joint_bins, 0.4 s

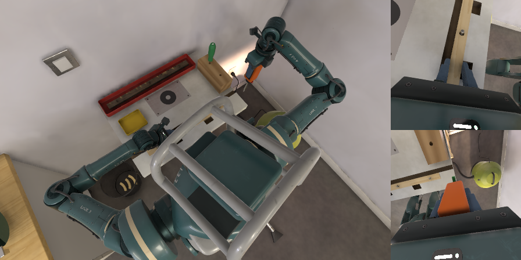R joints 125 94 -98 117 -79 114 26, 306 -441 199, 0 0 -100, -2 -100 0, 42. L joints 70 33 -92 122 -110 49 -1, 326 -47 9, 0 -63 -78, -100 0 0, 28. Torso joints 407. Base. Camera 43 95 884, 27 -25 -93, -60 -80 4

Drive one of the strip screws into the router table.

128 128 128 128 128 128 128 74 128 126 127 127 126 129 130 89 128 128 128 128
